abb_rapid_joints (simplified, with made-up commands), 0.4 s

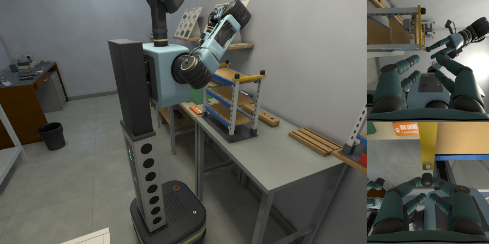R joints 132 -3 -109 72 -20 92 -14, 332 95 1155, -41 8 -91, -18 -98 0, 17, tips 19 -18 131, 19 15 130, -19 11 129, -19 -11 129. L joints -35 53 47 124 -28 77 -70, 330 255 1141, 17 -99 -1, -3 -2 100, 31, tips 19 23 131, 19 -23 131, -19 -23 131, -19 23 130. Torso joints 692. Base. Camera -319 -810 1350, 44 76 -47, 86 -51 -3
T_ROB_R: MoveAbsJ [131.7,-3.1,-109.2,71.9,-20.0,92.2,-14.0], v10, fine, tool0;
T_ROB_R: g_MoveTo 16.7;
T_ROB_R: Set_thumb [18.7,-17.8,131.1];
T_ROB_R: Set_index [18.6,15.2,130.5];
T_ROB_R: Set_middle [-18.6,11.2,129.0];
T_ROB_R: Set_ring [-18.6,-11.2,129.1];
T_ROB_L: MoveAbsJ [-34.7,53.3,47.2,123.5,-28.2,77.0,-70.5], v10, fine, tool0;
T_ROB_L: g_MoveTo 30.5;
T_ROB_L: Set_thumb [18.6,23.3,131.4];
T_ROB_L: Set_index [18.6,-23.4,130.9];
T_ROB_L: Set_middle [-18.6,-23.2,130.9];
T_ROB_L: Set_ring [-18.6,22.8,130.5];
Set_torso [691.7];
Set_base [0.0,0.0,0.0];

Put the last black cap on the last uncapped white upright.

T_ROB_R: MoveAbsJ [130.5,-3.1,-109.9,69.6,-20.9,93.6,-15.5], v30, fine, tool0;
T_ROB_R: g_MoveTo 1.7;
T_ROB_R: Set_thumb [18.7,-14.4,130.2];
T_ROB_R: Set_index [18.6,9.1,128.4];
T_ROB_R: Set_middle [-18.6,11.6,129.1];
T_ROB_R: Set_ring [-18.6,-11.6,129.2];
T_ROB_L: g_MoveTo 30.3;
T_ROB_L: Set_index [18.6,-24.1,130.8];
T_ROB_L: Set_middle [-18.6,-23.3,130.8];
T_ROB_L: Set_ring [-18.6,23.4,130.3];
Set_base [0.0,-0.1,0.0];
